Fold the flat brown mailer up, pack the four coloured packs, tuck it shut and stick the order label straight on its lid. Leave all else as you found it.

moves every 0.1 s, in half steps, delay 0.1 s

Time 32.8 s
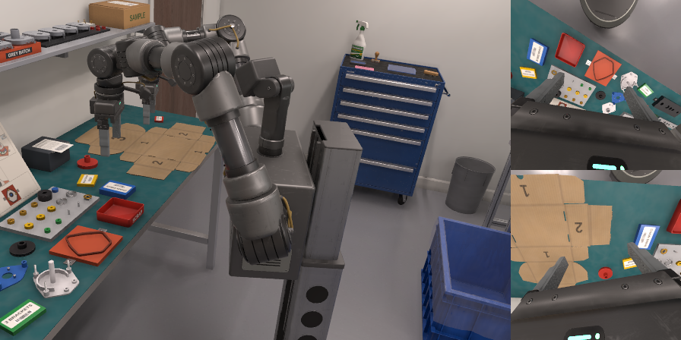C526 R422643635500600500505500400110e485567645 L421623525500600500505500400110e481553480

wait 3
Re499496504 Le497494500
hold
Re496492510 L500502500e494484497
R501502499e496490513 Le492482497
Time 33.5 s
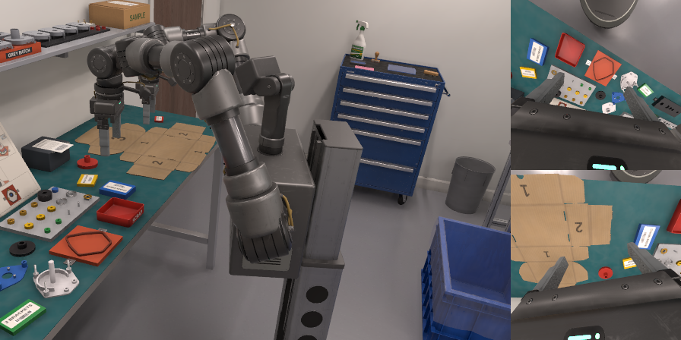C526 R422643635500600500504500400110e485566645 L421623525500600500505500400110e481552480

Re496486513 Le490478496
Re494488511 Le490478496
R500500500e493486513 Le490476496
Re493484513 Le489474497
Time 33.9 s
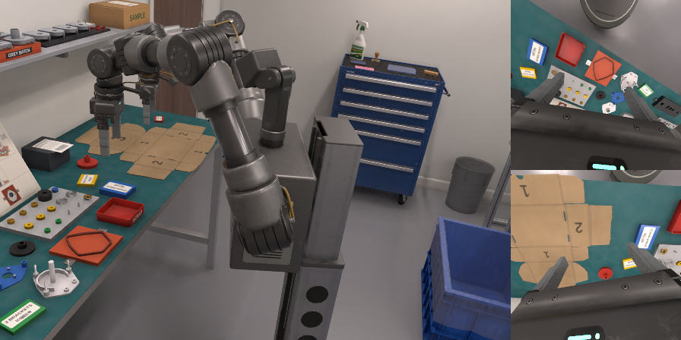C526 R422643635500600500505500400110e484564648 L421623525500600500505500400110e479548479

Re491482514 Le487472498
Re490480515 Le486468497
Re490480515 Le484468498
Re490480515 Le483468500
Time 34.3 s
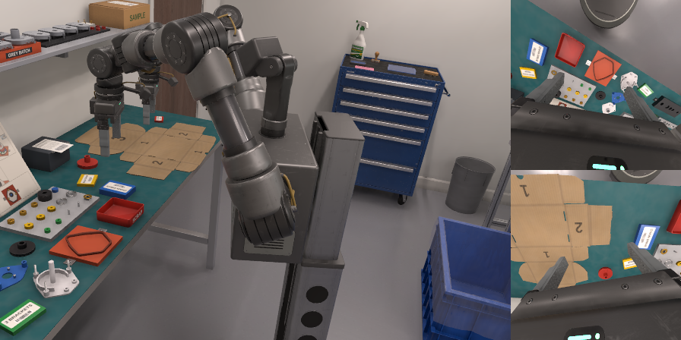C526 R422643635500600500505500400110e483560650 L421623525500600500505500400110e477543479

Re488478514 Le483468500
Re488478514 Le482466501
Re487478512 L501502499e482468501
Re487478512 Le482470501
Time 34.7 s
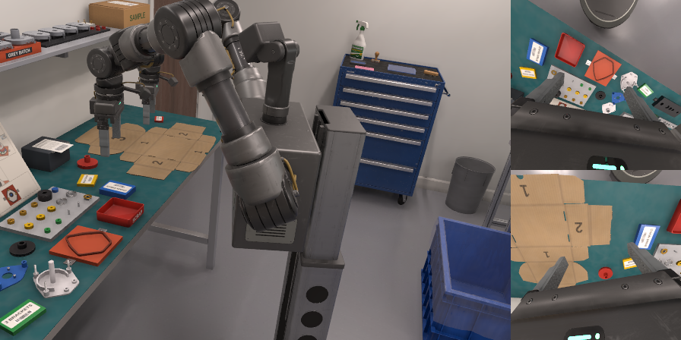C526 R422643635500600500505500400110e480555653 L421623525500600500505500400110e473536479

Re486478511 Le480470502
Re486478511 Le480470502
Re486478511 Le482470504
Re484478510 Le480470505
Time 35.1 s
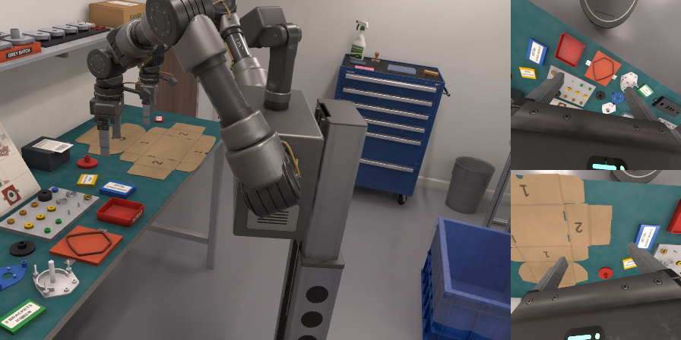C526 R422643635500600500505500400110e477551656 L421623525500600500505500400110e469530479

R500500500e484478510 Le480470505
Re484478507 Le480472505
Re484478507 Le480474505
Re484478507 Le480474505
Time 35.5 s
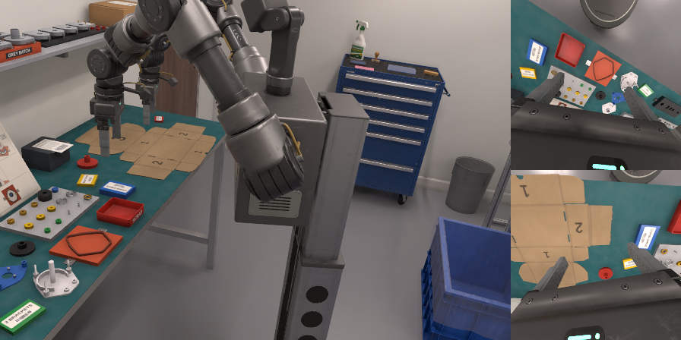C526 R422643635500600500504500400110e474546657 L421623525500600500505500400110e465524480

Re484478507 L500498500e480474508
Re483480505 L500498500e480474508
Re483480505 Le480476508
Re484480504 Le480478508
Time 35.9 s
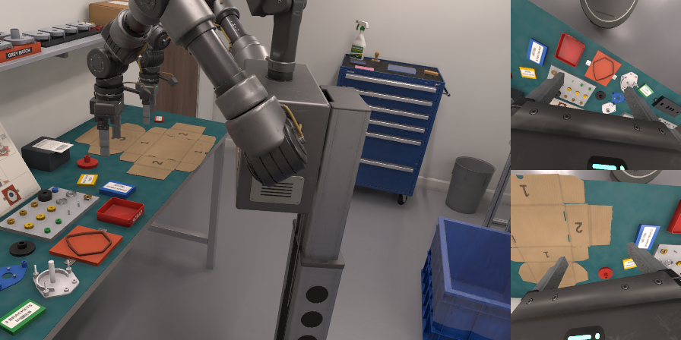C526 R422643635500600500505500400110e471542658 L421623525500600500505500400110e461518482

Re484480504 Le480478508
R500498500e486482503 Le483480508
Re487484501 Le484484507
Re490488501 L500498500e489486505
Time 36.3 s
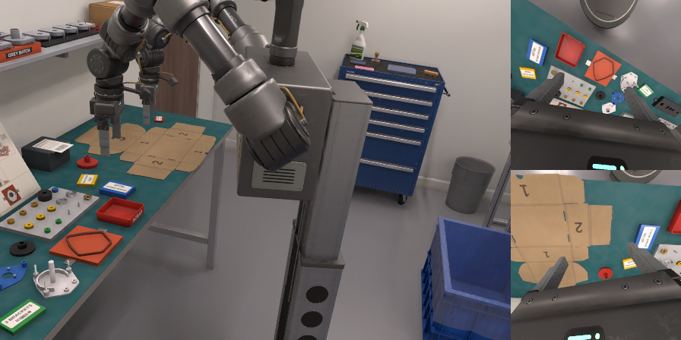C526 R422643635500600500505500400110e467538659 L421623525500600500505500400110e457514484

R501498499e493490501 Le490488504
Re493492501 Le493490504
hold
R500498500e496494501 Le496494501
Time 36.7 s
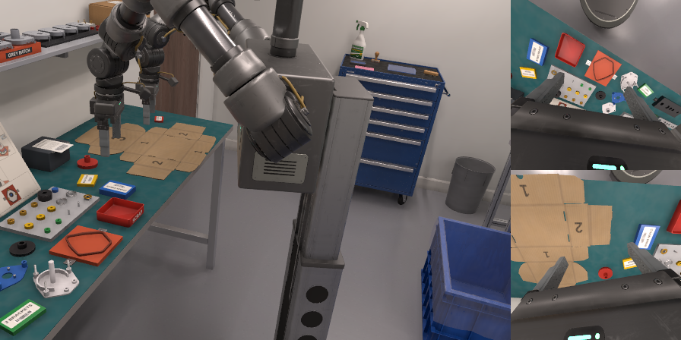C526 R422643635500600500505500400110e465536659 L421623525500600500505500400110e455512485

Re497494500 L501498499
hold
hold
hold
hold
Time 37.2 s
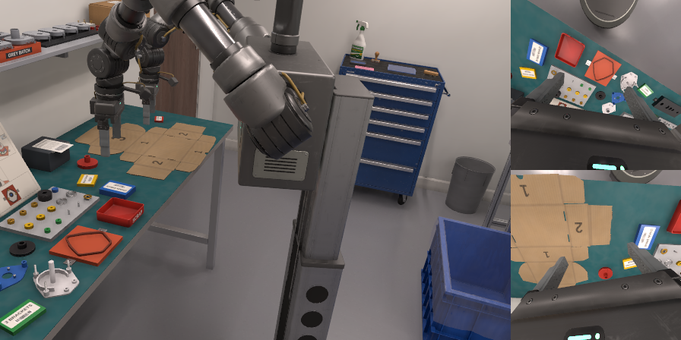C526 R422643635500600500505500400110e464535659 L421623525500600500505500400110e454511485

hold
R501496501
R503494506500502500500
R504494510
R507492516500504503500
R510488519500506503500
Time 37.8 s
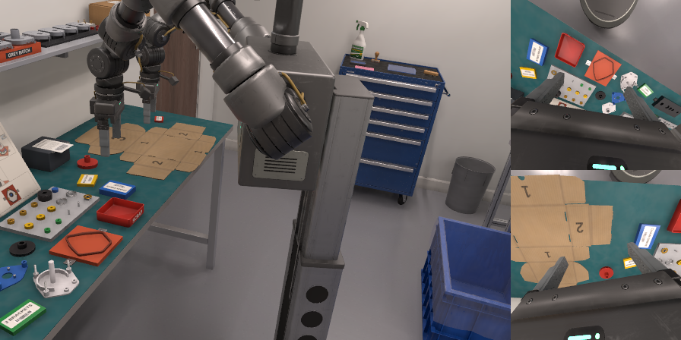C526 R423642636500600500504500400110e466535660 L421623525500600500505500400110e454511485

R512486521499506501500e528492515
R514486523497508503500e531492515
R514486526497508503500e538492519
R518486527497508503500e541498522
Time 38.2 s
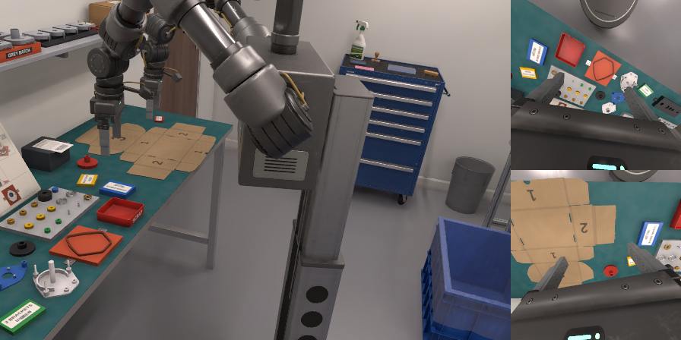C526 R425640640498600499499499400110e471534663 L421623525500600500505500400110e454511485

R521486527496510504500e545502523
R524488524496510504500e549504525
R525490523493510504500e550508524
R525492520491510503500e552512525
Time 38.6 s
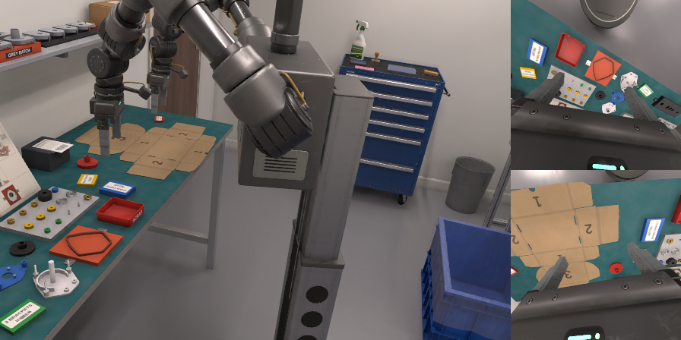C526 R429637646495600496493496400110e481534668 L421623525500600500505500400110e454511485

R527496516490510504500e553518526
R527500510490510504500
R528504503487508504500
R527508496484506504500 L500500500
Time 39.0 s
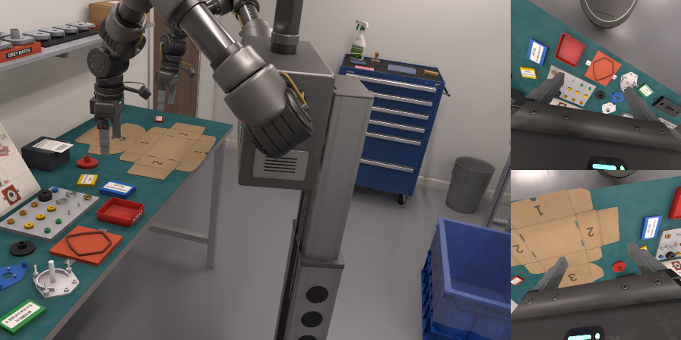C526 R434637649491599490486488402110e492538674 L421623525500600500505500400110e454511485

R524512488482506504500
R519514479482504504500e539546521
R515516469480502502500e534554520
R511516459479498504500e529562519
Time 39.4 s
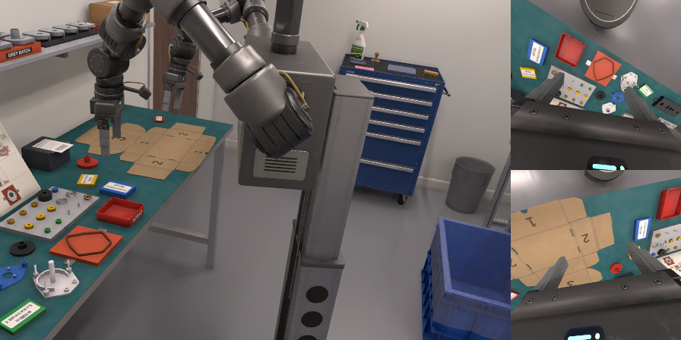C526 R439639647488597478482476405110e502546679 L421623525500600500505500400110e454511485

R508518451477496505500e524566516
R504516441477494505500e515568513
R498514432477490505500e504570510
R493510423477486505500e490572507
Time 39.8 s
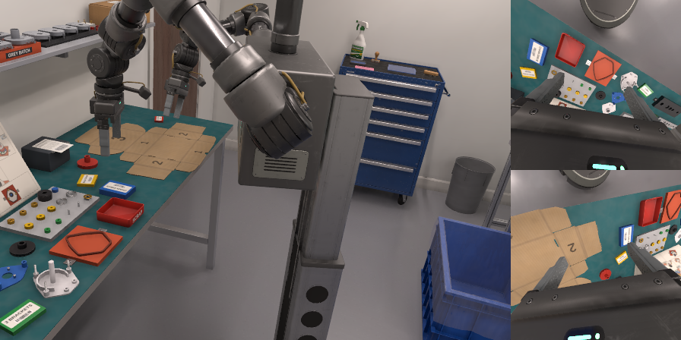C526 R440642638485592463485461409110e507559682 L421623525500600500505500400110e454511485

R489506419479484504500e479568501
R486500413480480505500e469562499
R486498411481478507500e460560496
R482488406483474508500e449550491
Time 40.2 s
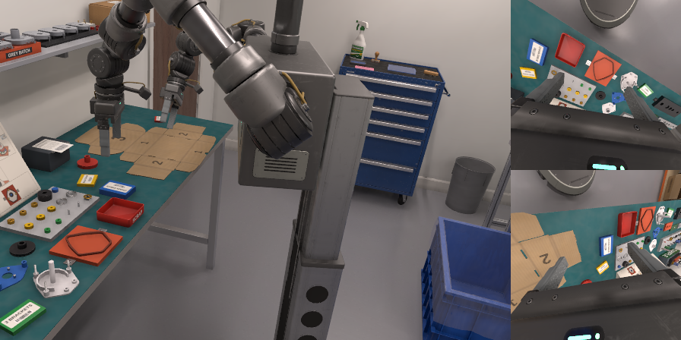C526 R439644622488584448497447415110e503573683 L421623525500600500505500400110e454511485

R485484406483472508500e442544486
R486478408486470508500e437530483
R490476409490468510500e430524479
R492470414494466511500e427512476
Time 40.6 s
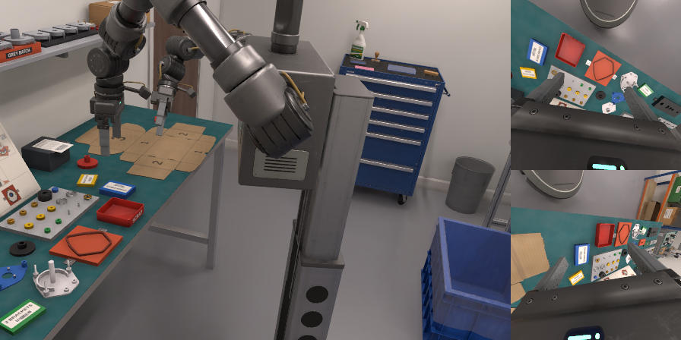C526 R436641603494577437516438423110e492583680 L421623525500600500505500400110e454511485

R496470421497466508500e420500472
R497468428501466510500e420488469
R498468435503466511500e421476467
R503468442505466511500e429466466
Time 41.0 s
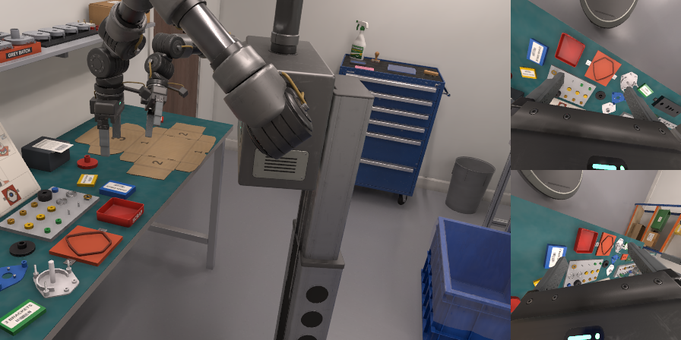C526 R434635586505576435538438431110e476583674 L421623525500600500505500400110e454511485

R505468453508468511500e433458468
R505470462511468512500e438448465
R505472470515470513500e443442464
R503472477518472513500e447438459
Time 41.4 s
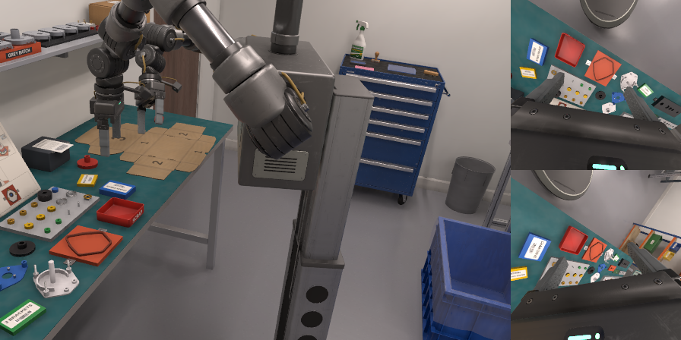C526 R435629576513580441558446439110e462575667 L421623525500600500505500400110e454511485

R503472486520474512500e456430460
R502474493520476512500e464428460
R500476500521478510500e471424461
R500476506522482512500e478426463
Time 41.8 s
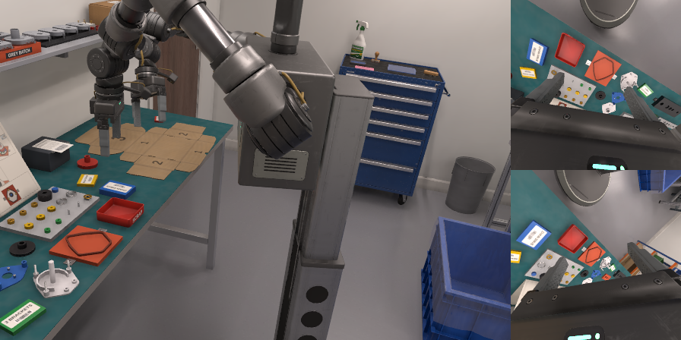C526 R435623573515588455574460446110e453561659 L421623525500600500505500400110e454511485

R497474511522484512500e487424463
R497474514522486512500e492428466
R495476518521488510500e498430466
R495476518521490510500e501434469
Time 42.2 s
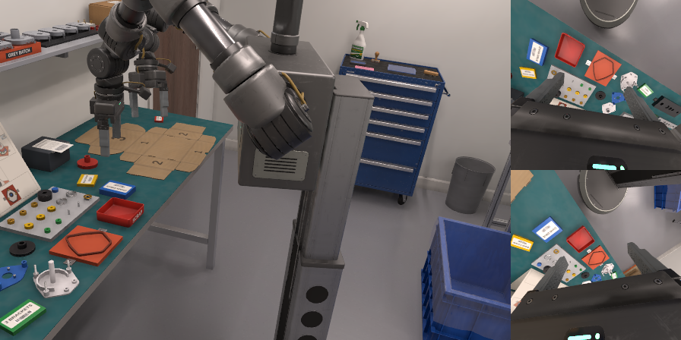C526 R435618575512595471583474450110e450546652 L421623525500600500505500400110e454511485

R494476520520492509500e505438470
R495478521520492509500e508442473
R495478521517494509500e510448476
R495480518515496507500e510454479
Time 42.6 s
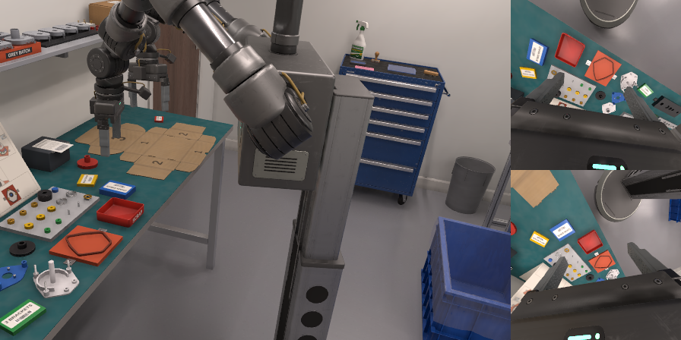C526 R434614579507599486587487452110e451533646 L421623525500600500505500400110e454511485

R495482518514498506500e512458480
R497484517511498506500e513464482
R497484514510498504500e510472487
R497488511508498503500e507478487
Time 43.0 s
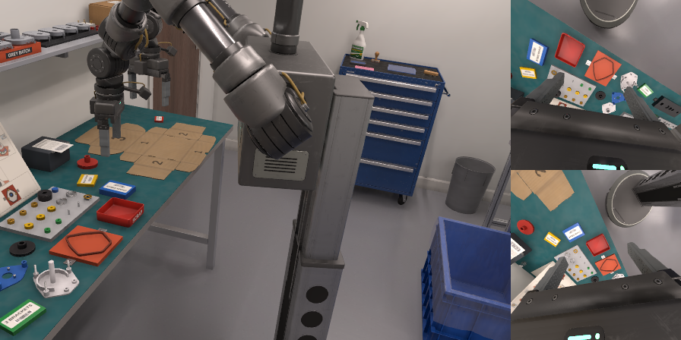C526 R433610583502600495588496453110e453525642 L421623525500600500505500400110e454511485

R498490510506500503500
R500494506504500501500
hold
hold
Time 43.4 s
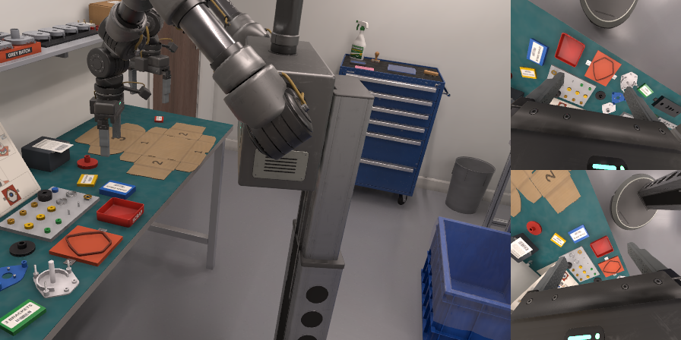C526 R433608585500600500589500454110e455521641 L421623525500600500505500400110e454511485

hold
Le493502493
Le483508483
Le479514476
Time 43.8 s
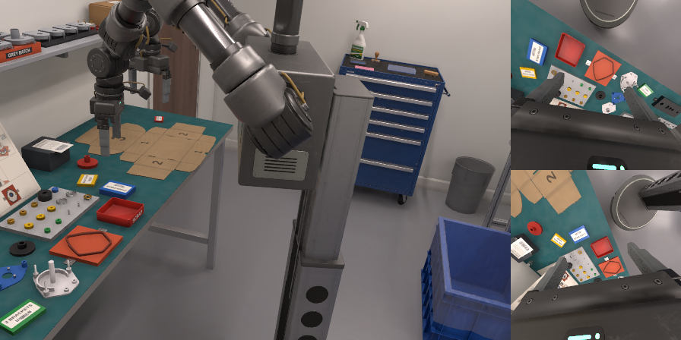C526 R433608585500600500589500454110e454521640 L421623525500600500505500400110e454511484

hold
hold
hold
hold
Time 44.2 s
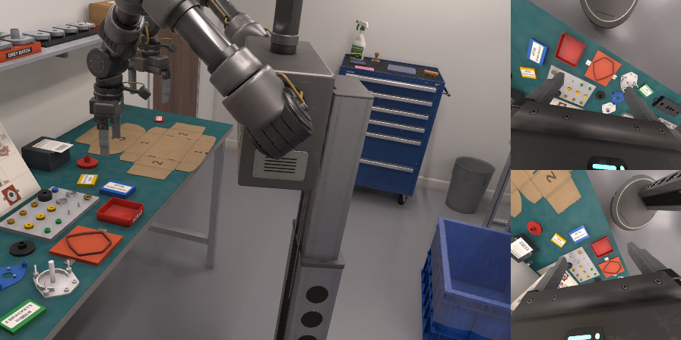C526 R432608585501600500589500454110e454521640 L421623525500600500505500400110e451513481

B500500502
B500500508
B500500516
B501500525
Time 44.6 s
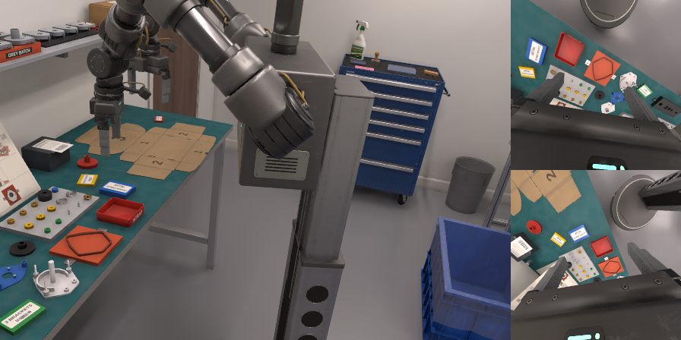C526 R432608584500600500589500455110e453521640 L421623523500600500506500400110e451513481

R499498496 B501500533
L499500496 B501500542
B501500548
R500500497 B501500554
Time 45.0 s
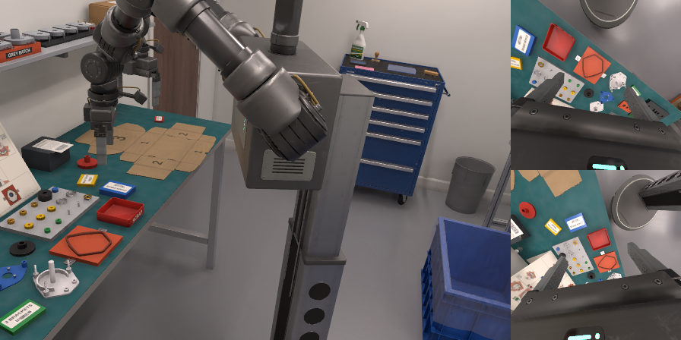C526 R425608571500600500594500465110e442521631 L421623510500600500517500401110e456513473

B502500560
L501500499 B502500567
B502500572
L501500496 B502500575
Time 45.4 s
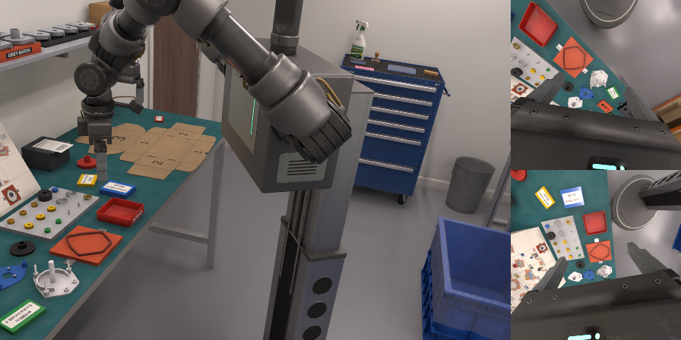C526 R417608550500600500599500484110e424521612 L425623489500600500535500407110e466513459

B502500577
B502500580
B502500582
R501500499 B502500582
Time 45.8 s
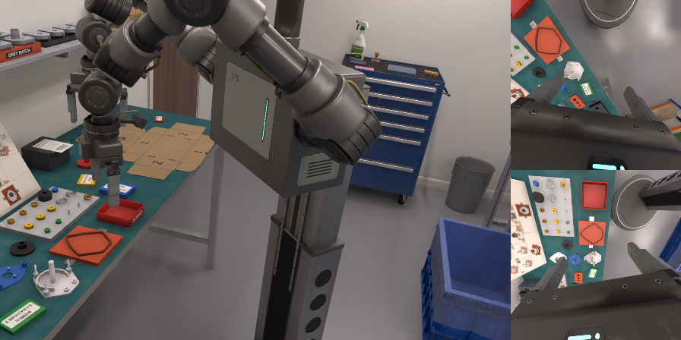C526 R414608521500600500600500508110e405521583 L436623463500600500557500418110e482513444

B502500581
B502500580
B502500578
B502500575
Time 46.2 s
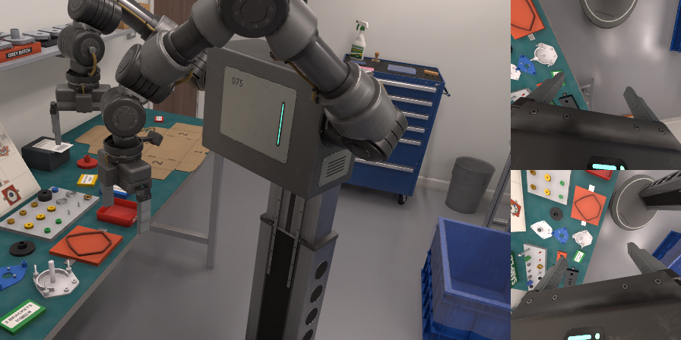C526 R418608490500600500595499532110e394521549 L453623441500600500575500434110e503513433

B502500570
B501500566
R500498503 B501500561
B502500554
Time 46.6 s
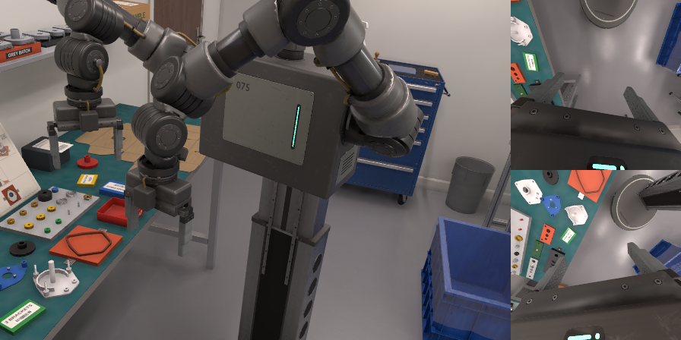C526 R427608466500600501586499551110e391521518 L472623425500600500587500451110e522513428

B502500547
L499500501 B501500540
B501500532
R499500504 B501500524
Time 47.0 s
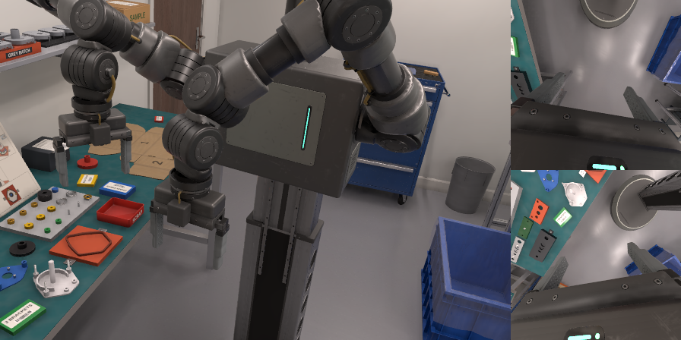C526 R435608452500600501578500562110e393521497 L486623417500600500593500464110e536513427

B500500515
L497500503 B500500507
B498500501
B493500499
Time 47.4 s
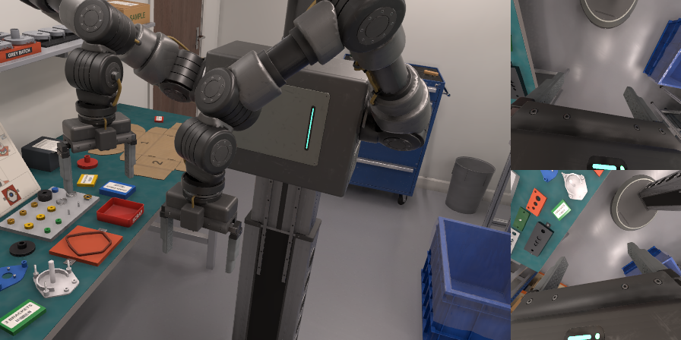C526 R438608449500600501576500565110e395521490 L490623416500600500594500467110e541513428

B486500498
B480500497
B474500496
B468500495
